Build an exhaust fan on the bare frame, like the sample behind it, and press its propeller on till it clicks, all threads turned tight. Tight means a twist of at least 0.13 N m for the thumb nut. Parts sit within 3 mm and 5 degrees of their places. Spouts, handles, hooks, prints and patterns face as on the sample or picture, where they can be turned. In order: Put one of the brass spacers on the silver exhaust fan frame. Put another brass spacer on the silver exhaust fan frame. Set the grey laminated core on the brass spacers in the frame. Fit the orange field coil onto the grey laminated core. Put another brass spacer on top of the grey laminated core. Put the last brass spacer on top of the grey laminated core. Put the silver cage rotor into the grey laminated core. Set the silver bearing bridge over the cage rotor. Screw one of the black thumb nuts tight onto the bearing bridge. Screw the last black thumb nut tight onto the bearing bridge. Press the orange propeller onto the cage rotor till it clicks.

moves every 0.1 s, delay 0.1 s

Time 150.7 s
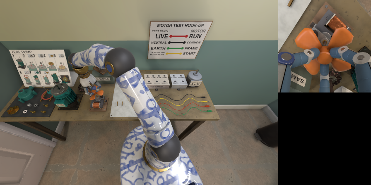C554 R421651366502600501402502483023t500481645i516509645m482510646e481559322

R500509499502498496500
R501508499
R501507500501500499500
R500508500
R500509499
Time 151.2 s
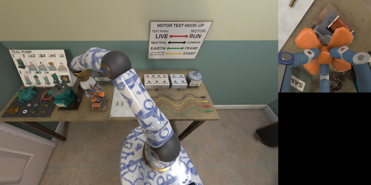C554 R421656365507600504402507481023t500481645i516509645m482510646e479561322

R500507500
R500503500
R500501500
Rt500518491i476488484m526485483
Rt500520490i473486482m528484481
Rt500523488i471484479m531482478
hold
R500504500
R500507500
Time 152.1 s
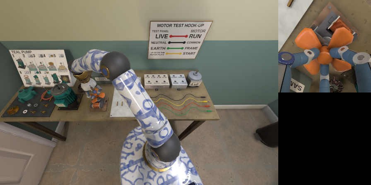C554 R421658365507600504402507481022t500481645i516509645m483510646e478561322

R500509500
R500511500
R500513500
R499514500
hold
